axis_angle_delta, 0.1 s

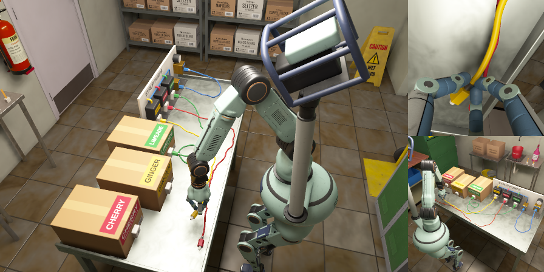R 268 296 66, -6 11 -99, -100 4 6, 4, tips 0 -17 146, 2 4 146, -8 5 142. Base. Camera -22 929 1154, 28 -67 -69, -92 -39 0

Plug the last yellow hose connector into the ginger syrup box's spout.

position: 0.5 -0.8 1.5; rotation: -0.02 0.05 -1.00 9.5; gripper: 1.1; thumb: 0.0 2.1 -1.1; index: -2.5 -1.7 -2.2; middle: 1.6 -1.0 -1.1
base: 0.0 0.0 0.0
